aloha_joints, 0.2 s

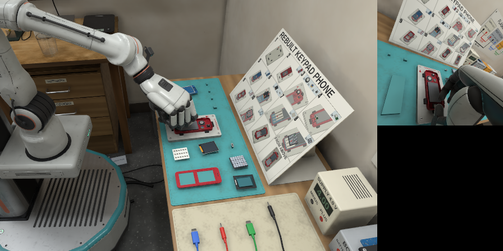R joints 10 -13 119 -30 40 15, 564 -112 25, 6 -7 -100, 91 -40 8, 2, tips 24 50 155, 26 84 157, 9 62 105, -14 57 94, -30 55 84. Torso joints 213. Base. Camera 564 -819 704, 4 72 -69, 100 -4 2
[0.168, -0.226, 2.082, -0.523, 0.706, 0.262, 0.01, 0.024, 0.050, 0.155, 0.026, 0.084, 0.157, 0.009, 0.062, 0.105, -0.014, 0.057, 0.094, -0.030, 0.055, 0.084, 0.213, 0.000, 0.000, 0.000]

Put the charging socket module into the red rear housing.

[0.093, -0.214, 2.083, -0.803, 0.796, 0.616, 0.01, 0.024, 0.049, 0.155, 0.025, 0.084, 0.157, 0.008, 0.062, 0.105, -0.014, 0.057, 0.094, -0.030, 0.055, 0.084, 0.213, 0.000, 0.000, 0.000]
